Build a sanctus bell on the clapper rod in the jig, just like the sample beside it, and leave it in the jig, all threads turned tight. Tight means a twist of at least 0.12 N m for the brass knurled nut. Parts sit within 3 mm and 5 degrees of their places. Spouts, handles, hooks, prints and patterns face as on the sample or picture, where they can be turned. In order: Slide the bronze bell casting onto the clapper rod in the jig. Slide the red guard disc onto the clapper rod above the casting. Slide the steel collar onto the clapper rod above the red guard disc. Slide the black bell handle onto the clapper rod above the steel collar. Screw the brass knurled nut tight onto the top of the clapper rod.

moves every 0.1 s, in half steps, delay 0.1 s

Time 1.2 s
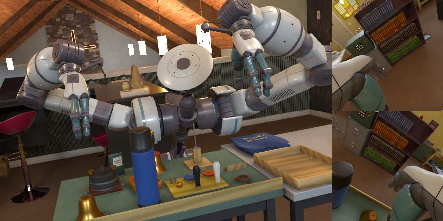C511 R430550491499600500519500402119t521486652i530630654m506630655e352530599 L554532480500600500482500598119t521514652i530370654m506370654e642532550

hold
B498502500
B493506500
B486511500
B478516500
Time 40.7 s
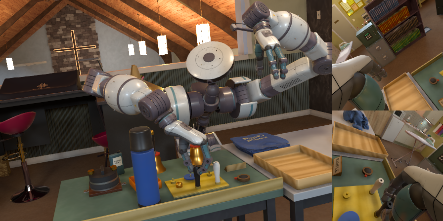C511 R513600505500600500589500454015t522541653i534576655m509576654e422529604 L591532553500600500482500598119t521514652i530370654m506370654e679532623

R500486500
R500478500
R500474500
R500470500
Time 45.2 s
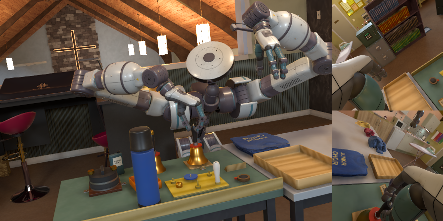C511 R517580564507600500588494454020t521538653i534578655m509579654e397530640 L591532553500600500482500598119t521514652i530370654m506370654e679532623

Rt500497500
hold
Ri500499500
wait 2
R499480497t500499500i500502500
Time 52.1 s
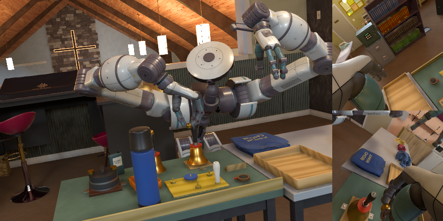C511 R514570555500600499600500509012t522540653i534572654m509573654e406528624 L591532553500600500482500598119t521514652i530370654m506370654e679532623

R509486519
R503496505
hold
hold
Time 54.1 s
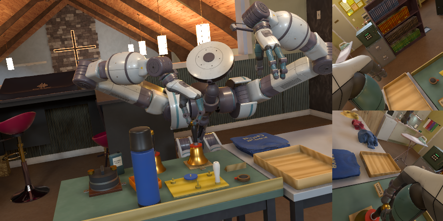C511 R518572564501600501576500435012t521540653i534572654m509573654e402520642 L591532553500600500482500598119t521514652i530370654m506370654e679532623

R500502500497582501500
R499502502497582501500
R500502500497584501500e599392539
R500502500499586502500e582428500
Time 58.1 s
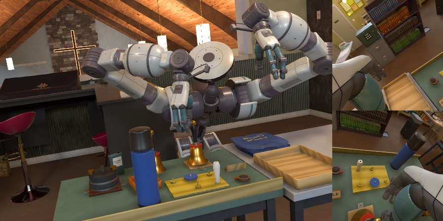C511 R511575557509598519456521413025t519539652i534584654m509584654e419507629 L591532553500600500482500598119t521514652i530370654m506370654e679532622

R517500520500472500500t501494501
R524500516500470500500t502495501
R529500509500470500500t504495501
R533500502500470500500t505496501
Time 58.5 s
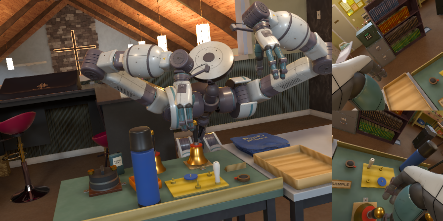C511 R515575560504598521475521405032t516532653i534584654m509584654e416509630 L591532553500600500482500598119t521514652i530370654m506370654e679532623

R535500496501468498500t506498500e504512480
R533500489501466498500t506501500
R527500481501466498500t506503500
R520500477500464500500t504505500
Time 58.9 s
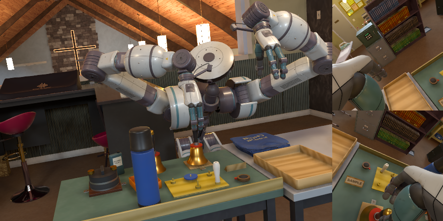C511 R521575559499598521499521402038t522525654i534584654m509584654e417511626 L591532553500600500482500598119t521514652i530370654m506370654e679532623

R512500476500462500500t501508499e497512489
R503500478501462498500t499509499e492516493
R497500482501462498500t498508498
R491500489501460498500t496506499
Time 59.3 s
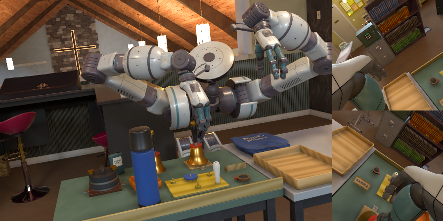C511 R524575555493598521526522406032t527531654i534584654m509584654e417513623 L591532553500600500482500598119t521514652i530370654m506370654e679532623

R485502495501458498500t494503499
R482502503500458500500t493499500
R485502514500458500500t494496500
R489502522500456500500t495493501
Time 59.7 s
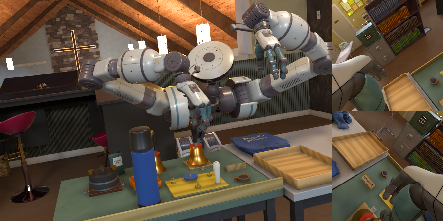C511 R521575554488598517553521418024t522539652i534584654m509584654e413519622 L591532553500600500482500598119t521514652i530370654m506370654e679532623

R495502530501456498500t497491502
R502502534503456499500t501489503
R510500537502456501500t504490502
R518500535500456500500t507493502
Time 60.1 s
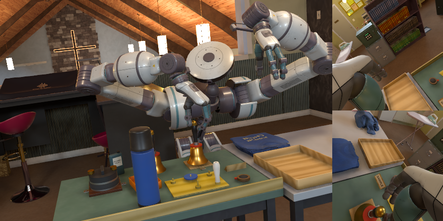C511 R520575560483598513577521440032t515532653i534584654m509584654e409525622 L591532553500600500482500598119t521514652i530370654m506370654e679532622

R522500530500458500500t507497501e506514481
R524502522502458501500t507501500
R527502515502458501500t505504500
R527500508502458501500t503507499
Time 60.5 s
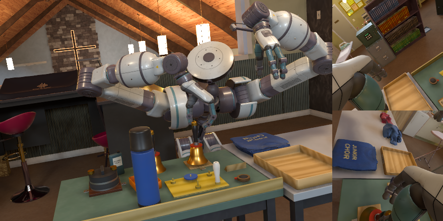C511 R525576565479598506592521468040t522524654i534584654m509584654e410527619 L591532553500600500482500598119t521514652i530370654m506370654e679532623

R523500501502458501500t501508499
R517500493503458499500t499509499
R510502487503458499500t497508499
R501502484500458500500t494505499
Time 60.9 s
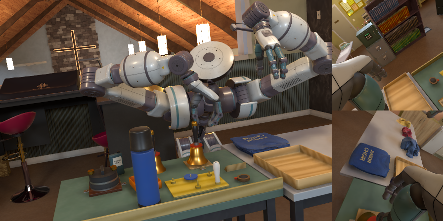C511 R529575566479598500598521498032t529532654i534584654m509584654e415527613 L591532553500600500482500598119t521514652i530370654m506370654e679532623

R493504483500458500500t491501499
R485502489502458501500t493498500
R476502495502460501500t495495500
R472500502499462502500t497493501
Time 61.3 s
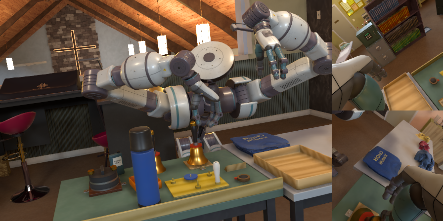C511 R528576563480598494594521528025t520539652i534584654m509584654e418530608 L591532553500600500482500598119t521514652i530370654m506370654e679532623

R470500509499464502500t500491501
R469500518502464501500t502491502
R474500523502464501500t505492502
R480500529501466503500t507497501e495514496
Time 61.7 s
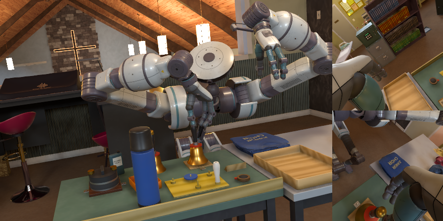C511 R522576565483598489582521553035t514529653i534584654m509584654e417532607 L591532553500600500482500598119t521514652i530370654m506370654e679532623

R487500534501470503500t508501501
R494500532501470503500t508505500
R503500530501470503500t509510500
R511500526502472501500t508514499
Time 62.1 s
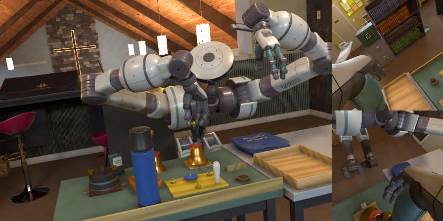C511 R520576570485598485567521571045t519519654i534584654m509584654e416534607 L591532553500600500482500598119t521514652i530370654m506370654e679532622

R516500522502476501500t507518498
R519500512499476502500t504522497
R522500505499478502500t501525496
R521500498502480501500t497527496
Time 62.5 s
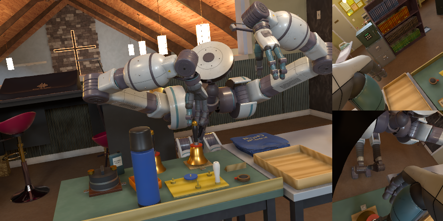C511 R522576573488598482553522582046t531517655i534584654m509584654e419533604 L591532553500600500482500598119t521514652i530370654m506370654e679532622

R521500492502480501500t495529495
R517500486502480501500t492531495
R512500483503484499500t487531494
R507500479507486498500t482529494
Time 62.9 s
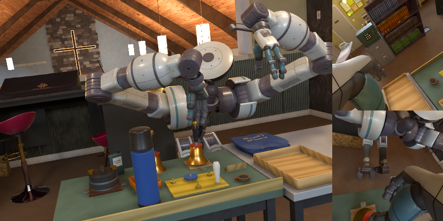C511 R523576570491598482542520588038t542526654i534584654m509584654e423533601 L590532553500600500482500598119t521514652i530370654m506370654e678532622

R502498473517488493500t480526494
R495498469526490491500t477522494
R484498472526492491500t475517495
R483498480519494493500t478502500i500498500m500497500
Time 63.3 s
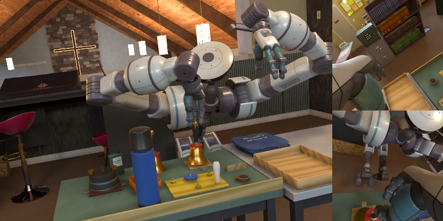C511 R520575565497600494537506593020t537544651i534584654m509584654e424536598 L591532553500600500482500598119t521514652i530370654m506370654e679532623

R495498490509498497500t486490503i500496500m500495500
Rt491486503i500496500
Ri500495500m500495500
R503502497t495494501i500495500m500495500
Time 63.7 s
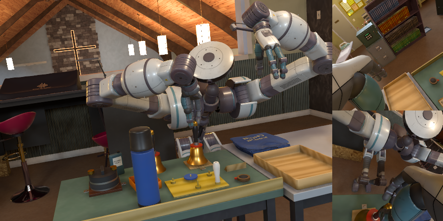C511 R519575564501600500535499594022t525538653i534580654m509579654e423538597 L591532553500600500482500598119t521514652i530370654m506370654e679532623

Ri500495500m500495500
R497500501i500495500m500495500
Ri500495500m500495500
Ri500495500m500498500
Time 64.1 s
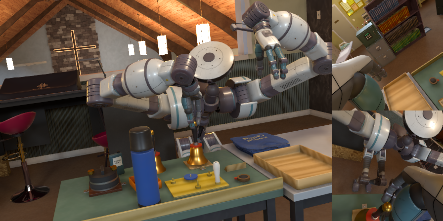C511 R518575564500600500535500594019t521534653i534574655m509574655e424538597 L591532553500600500482500598119t521514652i530370654m506370654e679532623

Ri500495500m499500500
Ri500495500
Rt501508499i499497499m500496499
Rt502519495i498493497m500490496
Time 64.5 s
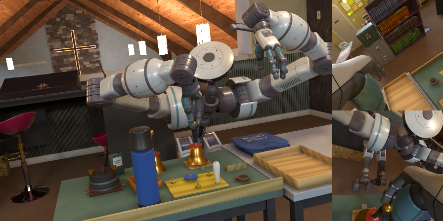C511 R519575564500600500535500594017t521534653i534570655m509573655e424538597 L591532553500600500482500598119t521514652i530370654m506370654e679532623

Rt503530490i497488494m499485493
Rt502527491
Rt502522493i498490496m499489495
Rt502521493
hold
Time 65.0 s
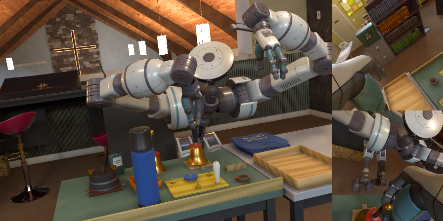C511 R518575564500600501535499594010t522539653i534569654m509571654e424538597 L591532553500600500482500598119t521514652i530370654m506370654e679532623

hold
R500498500500520500500
R500500500500542500500e470510522
R497500501500566500500t502522492i497489495m499488494
R496500499500586500500t504526491i497488495m499486493
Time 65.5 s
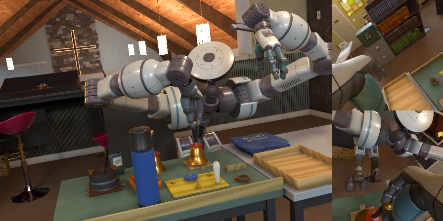C511 R519575564499600501553500584010t520540652i534569654m509572655e421539599 L591532553500600500482500598119t521514652i530370654m506370654e679532623

R498500499498596499500t507529489i497486494m498483491
R498498499499598497500t508530488m498481490
R498500499499598497500t509530489e433522573
R498498499499596497500t509530489
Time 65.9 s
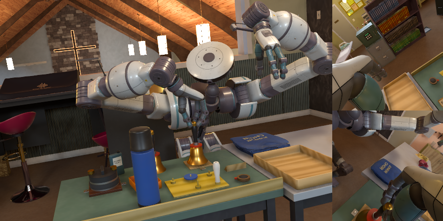C511 R518575564499600501595500531009t517540652i534568653m509573654e408541613 L591532553500600500482500598119t521514652i530370654m506370654e679532623

R497498501498594499500
R498500499498592499500t512530488m498480490
R498500499496588499500t515530489i497490496m497477489
R498498499496586499500e485490535
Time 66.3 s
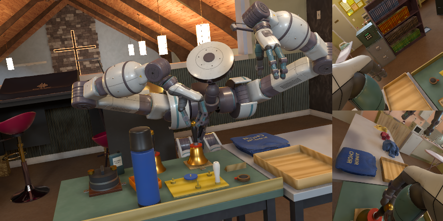C511 R519575564500600501594501466009t514540652i534565653m511575655e399542626 L591532553500600500482500598119t521514652i530370654m506370654e679532623

R498498499498576499500
R499498497498560499500t517532488i497489496m499475488
R499498497498538499500
R498498499497518501500
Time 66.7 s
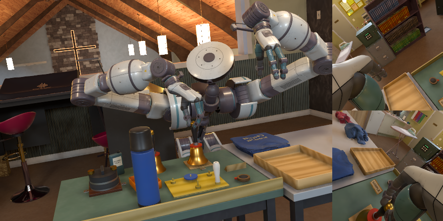C511 R519575564501600500567500426007t512542651i534565653m507574655e397539631 L591532553500600500482500598119t521514652i530370654m506370654e679532623

Rt520531488i496489495
hold
Rt521532488m499475488
Rt512517496i498494498m500487495
Rt500501500i501500500m499500500
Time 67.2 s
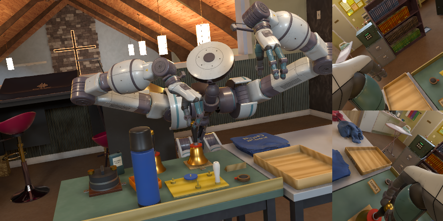C511 R519575565501600499565499424007t512542651i533565653m508574655e397538632 L591532553500600500482500598119t521514652i530370654m506370654e679532622

Rt500500499m499500500
Rt501500499i500501499m499500499
R497500497t502499500i500501500m500500499
Ri500502500m500500499
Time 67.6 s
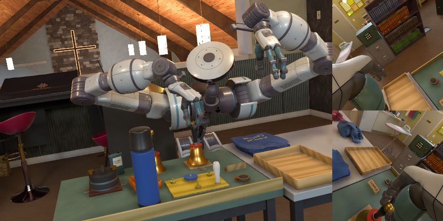C511 R519575565500600499564499423011t510540651i535566653m508576656e397538632 L591532553500600500482500598119t521514652i530370654m506370654e679532622

Rt503495500i500506500m500503499
Rt506493501i500514501m501507499
Rt507494502i501517501m501506499
Rt506498502i498515501m501502500
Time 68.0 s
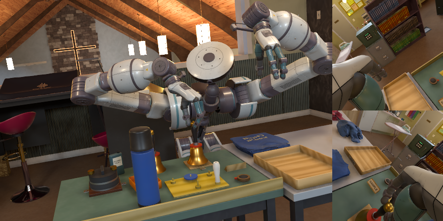C511 R518575564500600499564499423020t514536651i535572653m508580655e397538632 L591532553500600500482500598119t521514652i530370654m506370654e679532622

R500488500t504499501i499506500m501501500
R499468502t503496500i499504500m500504500
R499454502500492500500t502492500i500505500m500508500
R499454504500480500500t501489500i500508500m500510500
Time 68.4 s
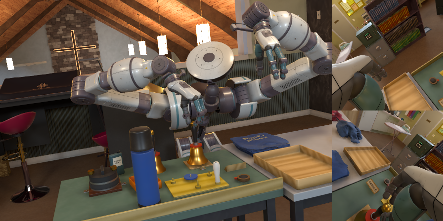C511 R518572564500600499564499423032t520532653i534586654m509584654e398537632 L591532553500600500482500598119t521514652i530370654m506370654e679532622

R494460506500470500500t500491500i500508500m500509500
R491464510502464501500t500494500
R488466511502462501500
R490468513500462500500
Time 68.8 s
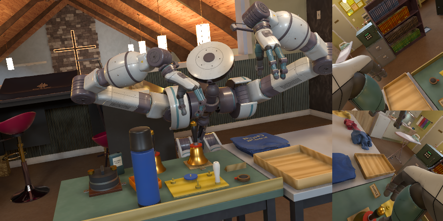C511 R517563566500600499578500437053t521521653i534595654m509595655e398536632 L591532553500600500482500598119t521514652i530370654m506370654e679532623

R487468515501462498500e499514491
R485468516502464501500
R485472514502468501500
R490478513502476501500
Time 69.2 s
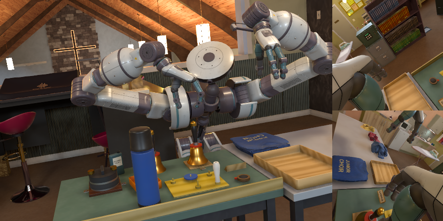C511 R514556569500600499592499461055t521520653i534595654m509596655e397539631 L591532553500600500482500598119t521514652i530370654m506370654e679532623

R493486510502486501500
hold
R498498499
hold
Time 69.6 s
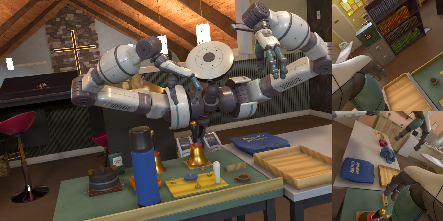C511 R513553571500600500596500473055t521520653i534595654m509596655e397538631 L591532553500600500482500598119t521514652i530370654m506370654e679532623

hold
hold
hold
hold
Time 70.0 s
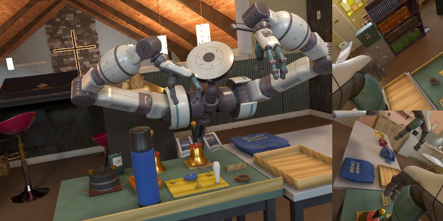C511 R513552571500600500596500472055t521520653i534595654m509596655e398538631 L591532553500600500482500598119t521514652i530370654m506370654e679532623

hold
hold
hold
hold
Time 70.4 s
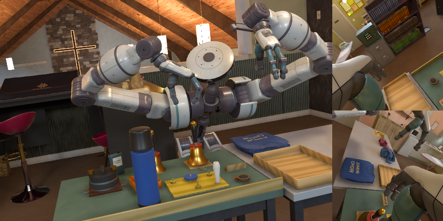C511 R513552571500600500596500472055t521520653i534595654m509596655e398538631 L591532553500600500482500598119t521514652i530370654m506370654e679532623

done
